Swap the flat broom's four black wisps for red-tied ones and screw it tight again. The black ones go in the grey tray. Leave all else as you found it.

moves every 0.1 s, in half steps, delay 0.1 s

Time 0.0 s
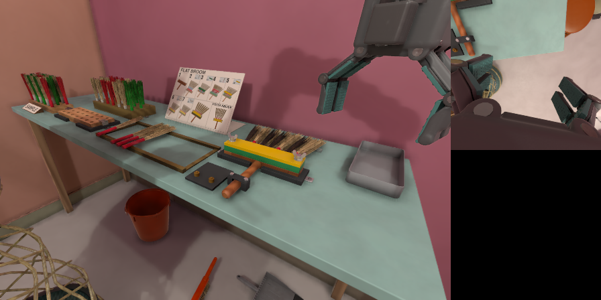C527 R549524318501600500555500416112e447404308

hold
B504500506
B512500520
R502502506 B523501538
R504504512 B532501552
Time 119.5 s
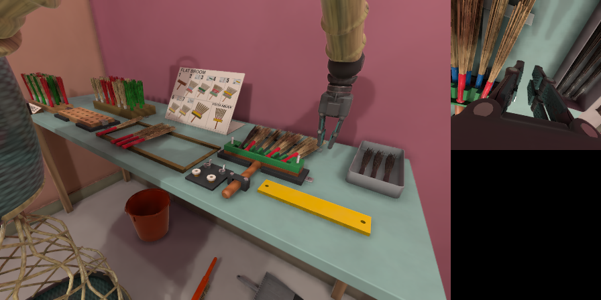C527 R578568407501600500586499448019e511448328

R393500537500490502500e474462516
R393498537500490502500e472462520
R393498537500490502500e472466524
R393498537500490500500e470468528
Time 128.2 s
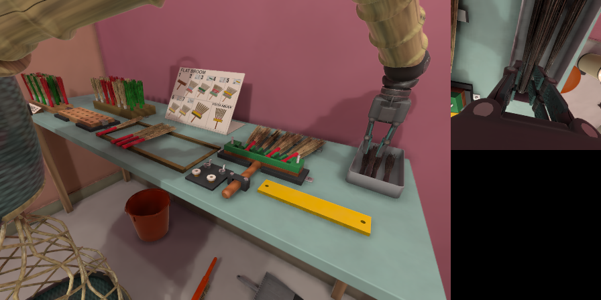C527 R610566393501600501580500440023e519466328

R400486513500498500500e476432468
R388496516e472434476
R386498518e472440482
R386498518498498502500e472444488
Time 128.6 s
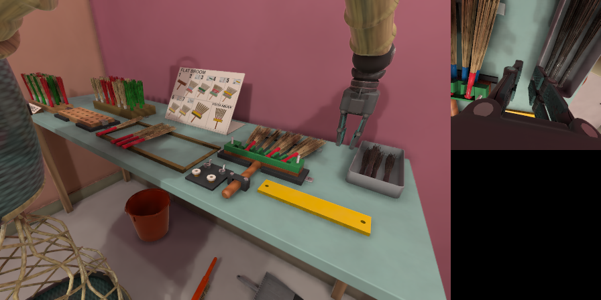C527 R589563396501600501581499441023e513451321

R388500516e470448492
R388500516500498502500
R386500516
R386498518
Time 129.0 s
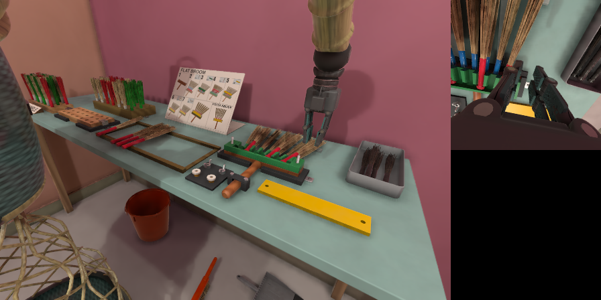C527 R565563400501600500581499442023e507439319

R386498518e468456510
R388498516500498502500e468458510
R388500516e464460516
R388500516e462462525
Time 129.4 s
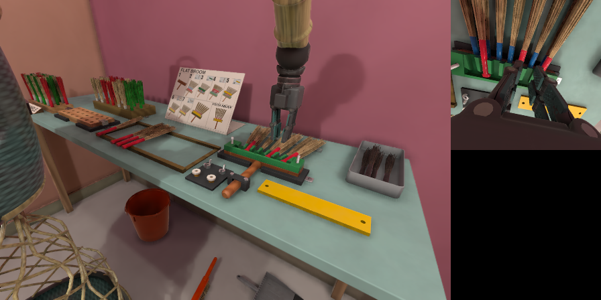C527 R541563404501600501582500442023e499428322

R388500518500498500500e462462527
R386500518
R388500518500498502500
R388498518
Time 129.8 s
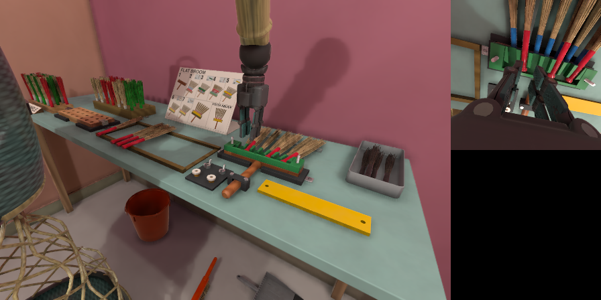C527 R516563407502600501582499443023e490419328

R388498518e454468537
R388500518e455472541
R388502518500498502500e453474545
R390502524e449476551
